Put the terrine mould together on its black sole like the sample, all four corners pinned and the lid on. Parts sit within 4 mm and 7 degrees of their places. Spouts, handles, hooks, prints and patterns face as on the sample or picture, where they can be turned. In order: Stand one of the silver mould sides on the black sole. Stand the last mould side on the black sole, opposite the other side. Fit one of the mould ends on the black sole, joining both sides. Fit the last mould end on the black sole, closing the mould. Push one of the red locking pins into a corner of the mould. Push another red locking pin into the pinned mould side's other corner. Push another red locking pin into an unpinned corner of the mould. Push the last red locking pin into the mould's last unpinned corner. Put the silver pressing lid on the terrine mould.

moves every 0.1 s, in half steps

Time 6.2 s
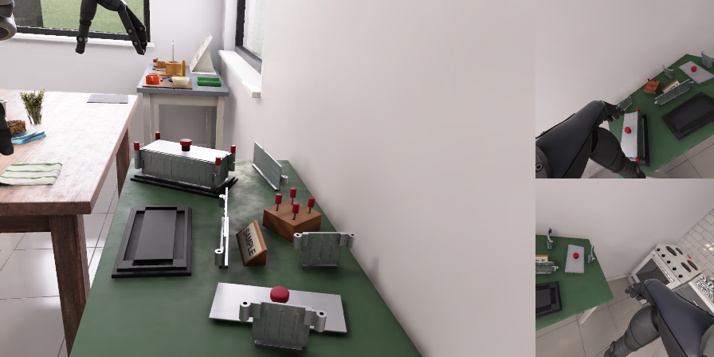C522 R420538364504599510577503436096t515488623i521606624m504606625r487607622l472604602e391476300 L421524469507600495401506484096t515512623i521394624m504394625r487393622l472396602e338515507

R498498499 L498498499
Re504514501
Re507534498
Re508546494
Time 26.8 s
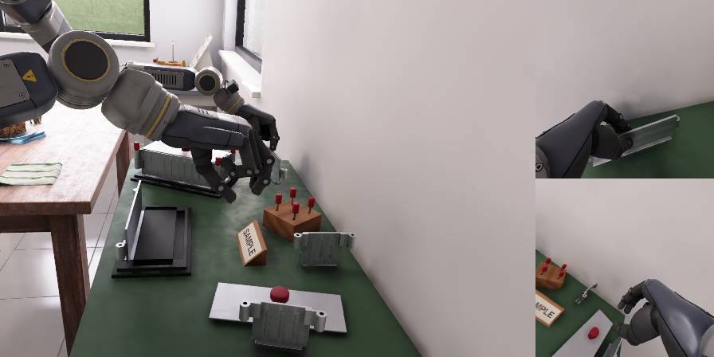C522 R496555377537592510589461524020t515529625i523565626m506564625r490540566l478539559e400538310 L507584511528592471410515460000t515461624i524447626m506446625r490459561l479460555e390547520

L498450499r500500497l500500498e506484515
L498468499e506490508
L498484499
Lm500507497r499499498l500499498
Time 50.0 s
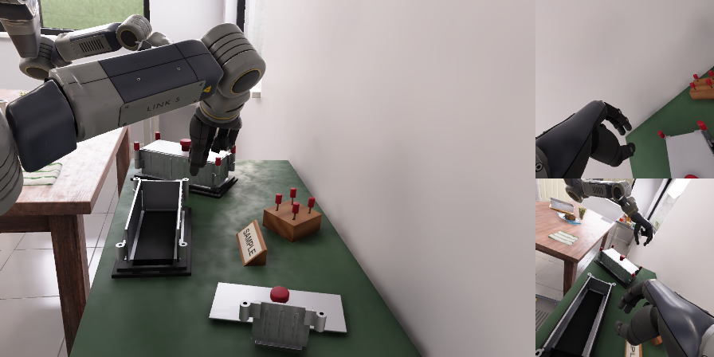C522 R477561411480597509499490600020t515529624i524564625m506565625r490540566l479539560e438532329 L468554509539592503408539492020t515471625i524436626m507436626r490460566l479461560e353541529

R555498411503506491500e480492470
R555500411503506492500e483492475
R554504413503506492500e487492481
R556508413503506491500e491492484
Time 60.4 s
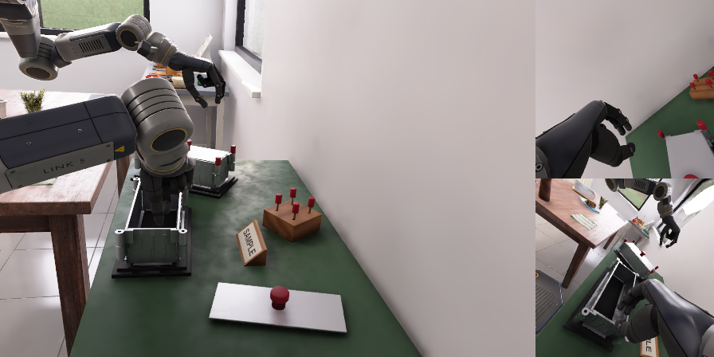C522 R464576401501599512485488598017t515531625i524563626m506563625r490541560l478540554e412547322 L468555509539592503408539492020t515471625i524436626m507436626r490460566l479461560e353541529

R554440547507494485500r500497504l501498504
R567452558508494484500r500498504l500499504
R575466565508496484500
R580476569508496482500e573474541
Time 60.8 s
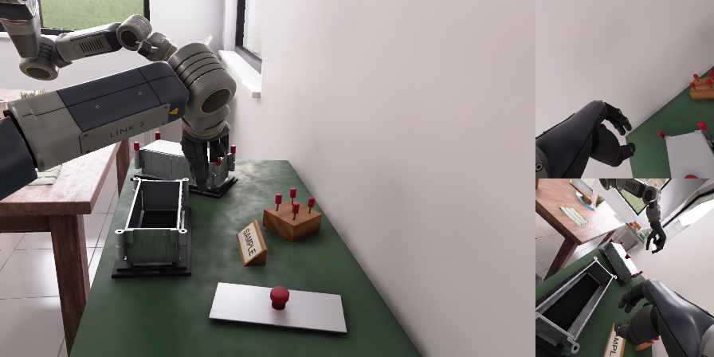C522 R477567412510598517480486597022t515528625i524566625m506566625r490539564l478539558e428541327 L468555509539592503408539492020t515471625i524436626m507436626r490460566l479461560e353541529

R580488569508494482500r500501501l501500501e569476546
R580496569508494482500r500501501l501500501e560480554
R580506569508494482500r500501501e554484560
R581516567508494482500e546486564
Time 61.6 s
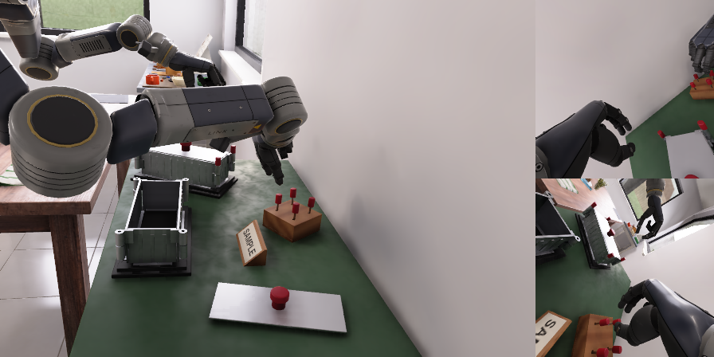C522 R511575442531590530466480592022t515528625i524566625m506566625r490540566l479539560e448536353 L468555509539592503408539492020t515471625i524436626m507436626r490460566l479461560e353541529

R517538512503498492500
R506524502502498494500
hold
R499502497
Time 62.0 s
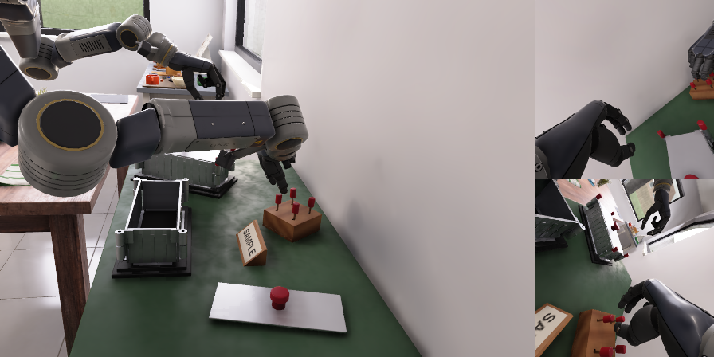C522 R513580443533589532465480591022t515528625i524566625m506566625r490540566l479539560e448537357 L468555509539592503408539492020t515471625i524436626m507436626r490460566l479461560e353541529

R499500497
hold
hold
R496506499
R496514499
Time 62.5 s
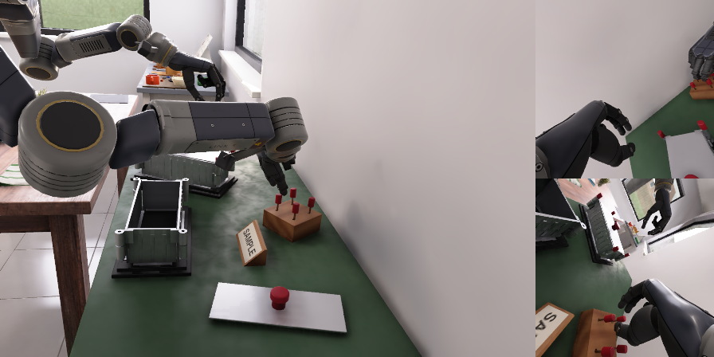C522 R513581443533589532465480591022t515528625i524566625m506566625r490540566l479539560e448537357 L468555509539592503408539492020t515471625i524436626m507436626r490460566l479461560e353541529

R497524497
R497528497t500505500i500496500m500496500
R496522499i500495500m500495500
R498512499t500505500i500495500
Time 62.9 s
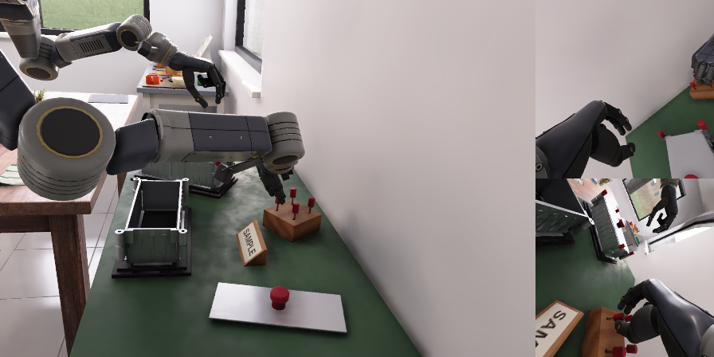C522 R513586443533589532465480591015t515532625i524562625m506562625r490540566l479539560e447539358 L468555509539592503408539492020t515471625i524436626m507436626r490460566l479461560e353541529

R499506497t500505500i500495500m500495500
Rt500505500i500495500m500495500
Rt500505500i500494500m500495500
Rt500501500i500499500m501500500
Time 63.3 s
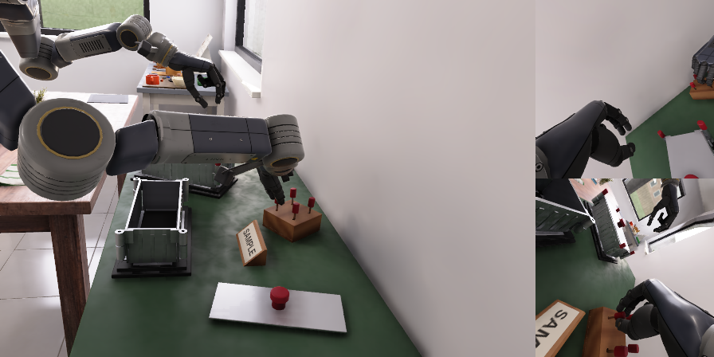C522 R513587443533589532465480591007t515535625i524557626m506558626r490540566l479539560e447540358 L468555509539592503408539492020t515471625i524436626m507436626r490460566l479461560e353541529

Rt501506498i499498499m500498499r500500499
Rt502511496i499496498m500496498r500500497l500500498
Rt502514495i499494497m499494497l501500497
Ri499493497r500500497
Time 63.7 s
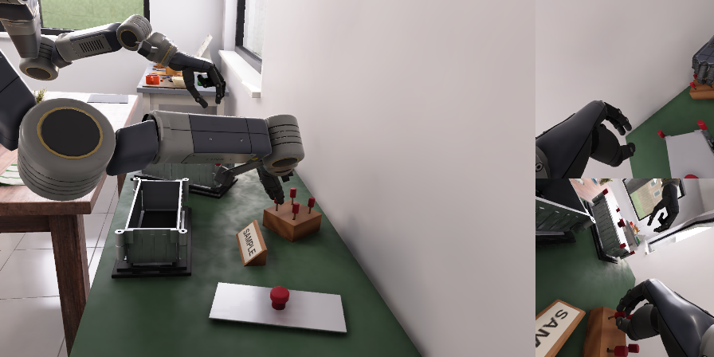C522 R513587443533589532465480592005t515537624i524558625m506558625r490540563l479539557e447540358 L468555509539592503408539492020t515471625i524436626m507436626r490460566l479461560e353541529

Rt501512496i498492497m500494497r500500497l501501497
R498496499r500500497
R498490499r500500497l500500498
R498482499r500500497l500500498
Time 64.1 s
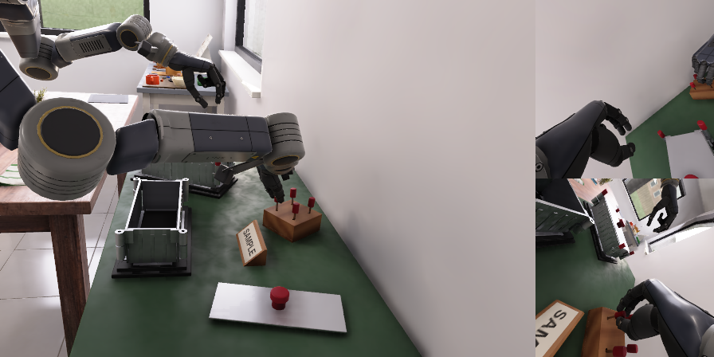C522 R513586443533589532465480591005t515537624i524558625m506557625r490540560l479539555e447539358 L468555509539592503408539492020t515471625i524436626m507436626r490460566l479461560e353541529

R496468499
R496454499r500501497l500501498e509484486
R499440497e514476484
R499432497e513474485
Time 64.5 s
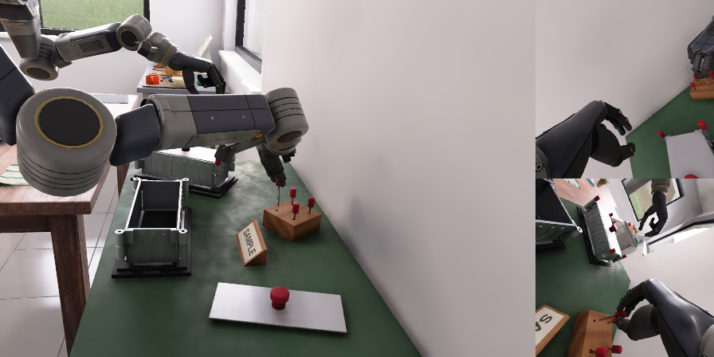C522 R513577443533589532465480592005t515537624i524558625m506557625r490540557l479540552e449536355 L468555509539592503408539492020t515471625i524436626m507436626r490460566l479461560e353541529

R499442497r500501499l500501499
R498460499
R498480499
Rr499501499l500501499
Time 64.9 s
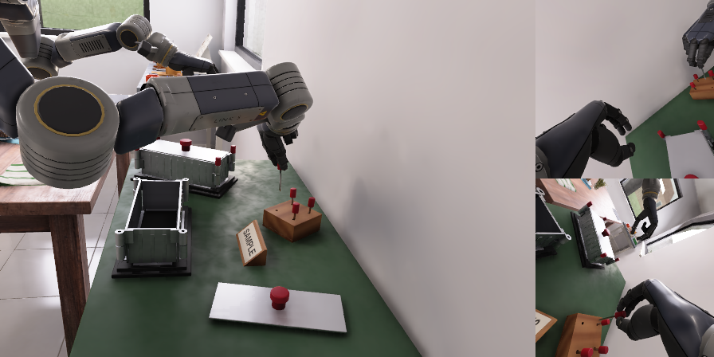C522 R513568443533589532465480592005t515537624i524558625m506557625r490541557l478541552e450533354 L468555509539592503408539492020t515471625i524436626m507436626r490460566l479461560e353541529

hold
hold
R489494501
R476488503
R456480504499502502500
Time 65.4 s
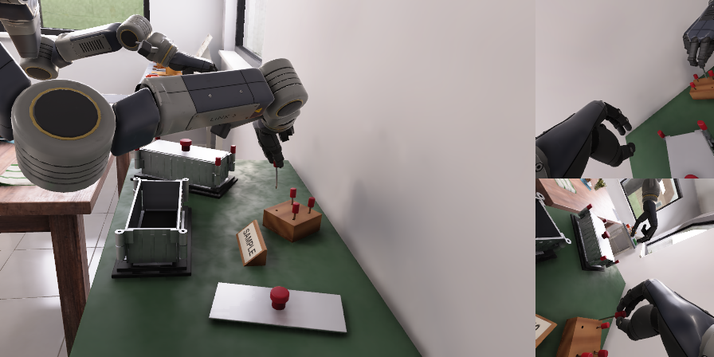C522 R509567444533589532465480592005t515537624i524558625m506557625r490542556l478542551e450534353 L468555509539592503408539492020t515471625i524436626m507436626r490460566l479461560e353541529

R439474507
R421468509499500502500e485506470
R410464512499500504500e487502470
R401468513e485506474
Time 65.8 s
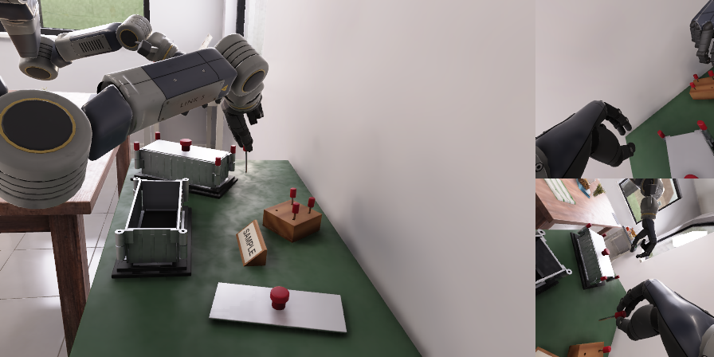C522 R492560446532590531466481592005t515537624i524558625m506557625r490542556l478542551e446535346 L468555509539592503408539492020t515471625i524436626m507436626r490460566l479461560e353541529

R398474515497500503500
R401484513496500505500
R407498513498500506500
R420514511
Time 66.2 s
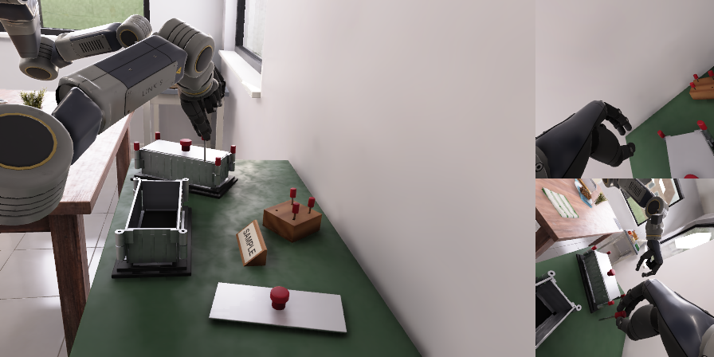C522 R471558449529591529467481592005t515537624i524558625m506557625r490542556l478542551e442539343 L468555509539592503408539492020t515471625i524436626m507436626r490460566l479461560e353541529

R439526507499500502500e480520496
R461534504499500504500
R480532502
R492522499
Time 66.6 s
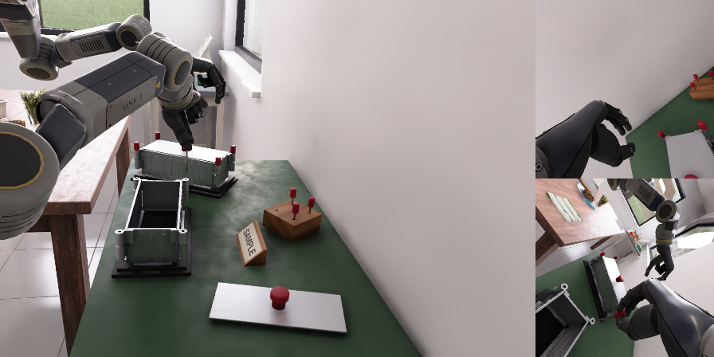C522 R464565450528592528467481593005t515537624i524558625m506557625r490542556l478542551e438543342 L468555509539592503408539492020t515471625i524436626m507436626r490460566l479461560e353541529

R494514498
hold
hold
hold
hold
